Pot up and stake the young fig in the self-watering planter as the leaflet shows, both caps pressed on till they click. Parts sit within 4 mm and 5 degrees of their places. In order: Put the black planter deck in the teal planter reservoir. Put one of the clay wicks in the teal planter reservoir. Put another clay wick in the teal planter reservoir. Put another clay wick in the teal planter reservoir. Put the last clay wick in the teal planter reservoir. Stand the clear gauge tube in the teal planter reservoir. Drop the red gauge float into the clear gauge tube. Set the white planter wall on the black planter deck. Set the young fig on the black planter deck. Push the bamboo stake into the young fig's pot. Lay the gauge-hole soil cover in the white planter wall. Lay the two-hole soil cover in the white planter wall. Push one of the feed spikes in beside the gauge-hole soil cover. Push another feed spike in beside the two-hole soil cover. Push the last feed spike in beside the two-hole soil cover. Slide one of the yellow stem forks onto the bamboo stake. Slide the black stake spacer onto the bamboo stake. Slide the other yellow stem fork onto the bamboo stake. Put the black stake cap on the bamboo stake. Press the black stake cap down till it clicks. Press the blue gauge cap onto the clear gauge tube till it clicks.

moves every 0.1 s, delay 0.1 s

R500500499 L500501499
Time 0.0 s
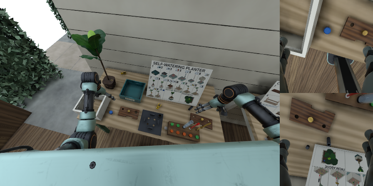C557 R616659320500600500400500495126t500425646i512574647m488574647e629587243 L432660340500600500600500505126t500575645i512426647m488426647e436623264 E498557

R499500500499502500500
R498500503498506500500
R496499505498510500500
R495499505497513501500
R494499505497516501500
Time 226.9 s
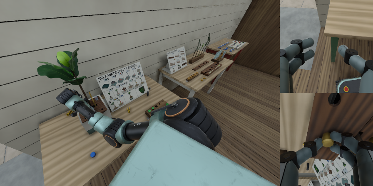C543 R415644359514594532414496551010t500486645i512514646m488513646e474607303 L412659216439563549569511572042t500530646i512471647m488471646e505602137 E444543

R493506511
R496504506
R499501502
hold
hold
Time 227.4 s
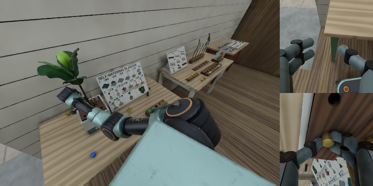C543 R412647364514594532415495552010t500486645i512514646m488513646e472603307 L412659216439563549569511572042t500530646i512471647m488471646e505602137 E444543

R501501500500500503500
R501501500501500505500
R501502500
R501503499
R501504499
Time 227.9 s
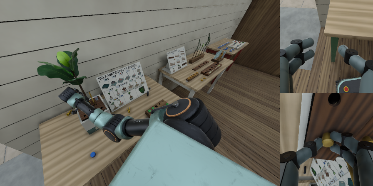C543 R411647364510594533415491552010t500486645i512514646m488513646e473605306 L412659216439563549569511572042t500530646i512471647m488471646e505602137 E444543

hold
R503502500
R504501500
R504502500
R501503499500500499500
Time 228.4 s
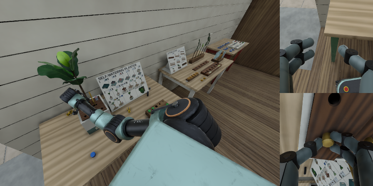C543 R412648364510594533415491552010t500486645i512514646m488513646e474606306 L412659216439563549569511572042t500530646i512471647m488471646e505602137 E444543

R500504500499500497500
R500505500499500497500
R499505500499500497500
R499505500499500498500
R499504500
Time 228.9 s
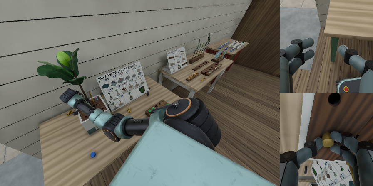C543 R412650364514594532415495552010t500486645i512514646m488513646e473604307 L412659216439563549569511572042t500530646i512471647m488471646e505602137 E444543

R500503500
hold
hold
R501501499
hold
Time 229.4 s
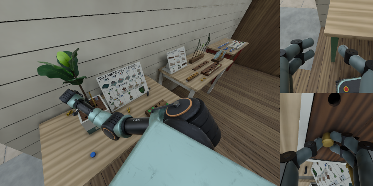C543 R412651364515594531415496552010t500486645i512514646m488513646e472603308 L412659216439563549569511572042t500530646i512471647m488471646e505602137 E444543

Rt500516493i500486494m500486494
Rt500505498i500495498m500495498
Rt500499500i500501500m500501500
Rt500498500i500502500m500502500
R500499499t500497500i500503500m500503500
R499493497t500496500i500504500m500504500
R499487495t500493500i500507500m500507500
R499482494i500504500
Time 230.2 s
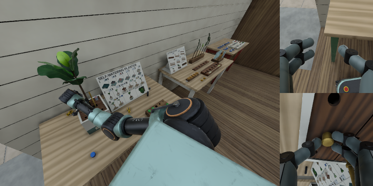C543 R412650364515594531415496552018t500482645i512518646m488517646e472603307 L412659216439563549569511572042t500530646i512471647m488471646e505602137 E444543

R501482495501501499500
R507485498503503499500
R515492502505505498500
R524497506507507497500
R531500510509509497500
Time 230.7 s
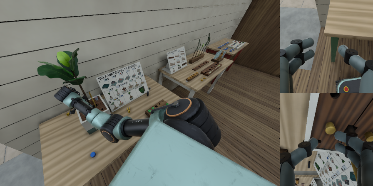C543 R414642363517593534417495555029t500477646i512522646m488523647e472604305 L412659216439563549569511572042t500530646i512471647m488471646e505602137 E444543

R538505514511511497500
R542509516512512497500
R546512519513513498500
R548514520513514498500
R549517521512514499500
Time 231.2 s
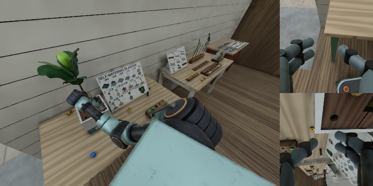C543 R434644370529584547429486569029t500477646i512522646m488523647e482615302 L412659216439563549569511572042t500530646i512471647m488471646e505602137 E444543

R547517521511514501500
R549519522511514502500
R547519521510514503500
R547519520508514504500
R548520521508514506500
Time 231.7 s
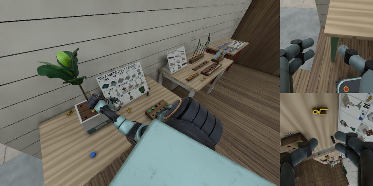C543 R459653382540574553448470580029t500477646i512522646m488523647e499623306 L412659216439563549569511572042t500530646i512471647m488471646e505602137 E444543

R548519521507513507500
R549519520505513507500
R549518519504513508500
R550517519503513509500
R550515518501513510500
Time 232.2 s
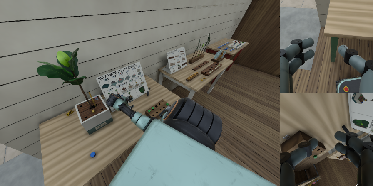C543 R484663392544574551473456586029t500477646i512522646m488523647e521625315 L412659216439563549569511572042t500530646i512471647m488471646e505602137 E444543

R550514517499513511500
R551513516498513512500
R553511515497513512500
R554509515495513512500
R553507513493513513500
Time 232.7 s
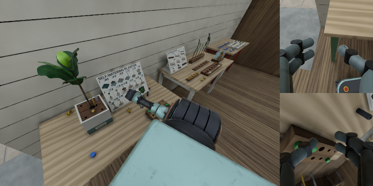C543 R510670401540582541503455589029t500477646i512522646m488523647e548616328 L412659216439563549569511572042t500530646i512471647m488471646e505602137 E444543

R553504511492513513500
R550502508491513512500
R550500507489513511500
R549499506488513511500
R546498505489512510500
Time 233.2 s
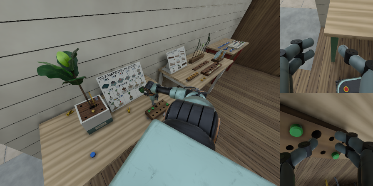C543 R537672407528594520532472590029t500476646i512522646m488523647e570589340 L412659216439563549569511572042t500530646i512471647m488471646e505602137 E444543

R544497504489512510500
R540497502490511508500
R533498501491509507500
R525502500493508505500
R517507498495508504500
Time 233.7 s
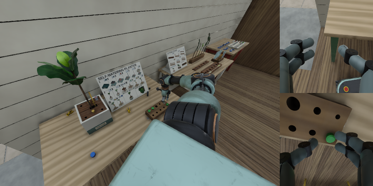C543 R559670408515599498552494585029t500476646i512522646m488523647e574574345 L412659216439563549569511572042t500530646i512471647m488471646e505602137 E444543

R510512497
R505515497499502500500
R501511498
R499505499
hold
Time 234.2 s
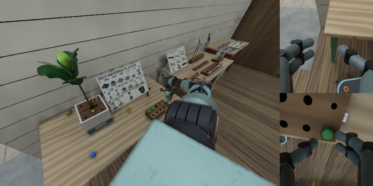C543 R564675407511599492559500581029t500476646i512522646m488523647e572582343 L412659216439563549569511572042t500530646i512471647m488471646e505602137 E444543

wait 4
R499500500
hold
hold
hold
R500509499t500498500i500502500m500501500
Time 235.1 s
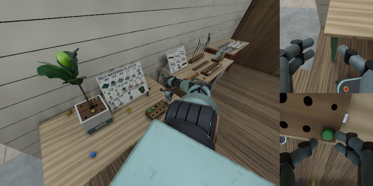C543 R564675408511599492559500581029t500476646i512522646m488523647e572582343 L412659216439563549569511572042t500530646i512471647m488471646e505602137 E444543

R501516499
R501518498
R501514499
R500509499
hold
